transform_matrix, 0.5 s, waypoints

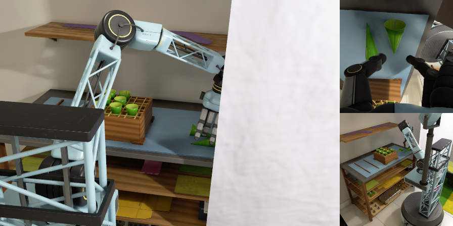R 588 -401 102, 1 23 -97, -100 5 0, 50, tips 0 -37 176, 30 122 159, 0 36 178, -30 122 159. Base. Camera -720 -345 781, 90 7 -43, 9 -99 4
matrix: -0.052 -0.999 0.013 0.588 -0.972 0.053 0.228 -0.401 -0.229 -0.001 -0.974 0.102; gripper: 0.050; thumb: 0.000 -0.037 0.176; index: 0.030 0.122 0.159; middle: 0.000 0.036 0.178; ring: -0.030 0.122 0.159
base: 0.000 0.000 0.000

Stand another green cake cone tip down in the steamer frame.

matrix: -0.070 -0.998 0.008 0.588 -0.982 0.070 0.177 -0.436 -0.177 0.004 -0.984 0.088; index: 0.030 0.126 0.155; middle: 0.000 0.035 0.178; ring: -0.030 0.126 0.155
